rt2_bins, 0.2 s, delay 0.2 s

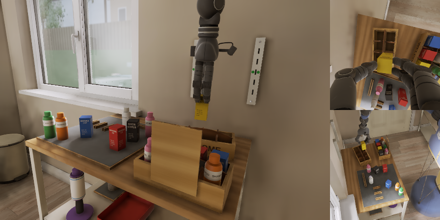R 769 -336 211, 15 4 -99, -97 -20 -15, 37, tips 0 -31 176, 15 28 178, -15 28 178. Base. Camera 177 -525 300, 85 48 -24, 50 -87 4

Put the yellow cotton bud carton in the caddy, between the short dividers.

0 129 125 119 129 127 127 219 128 128 128 128 128 128 128 128 128 128 128 128
